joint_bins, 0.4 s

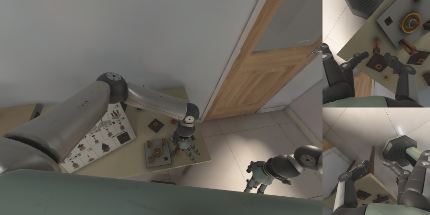R joints 68 85 -118 120 -45 -24 -49, 263 -421 113, 0 1 -100, -96 28 0, 30, tips 0 -25 145, 23 101 131, 0 23 146, -23 100 131. L joints 73 -2 -111 89 -70 -16 61, 375 -72 125, -1 1 -100, 51 86 0, 37, tips 0 28 145, 23 -103 129, 0 -26 147, -23 -102 130. Torso joints 912. Base. Camera 126 3 848, 57 5 -82, 9 -100 0

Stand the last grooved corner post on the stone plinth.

128 128 128 128 128 128 128 59 128 128 128 128 128 128 128 128 128 128 128 128 115 125 118 110 143 120 113 39 128 119 128 128 128 128 128 136 128 128 128 128 128 128 128 128
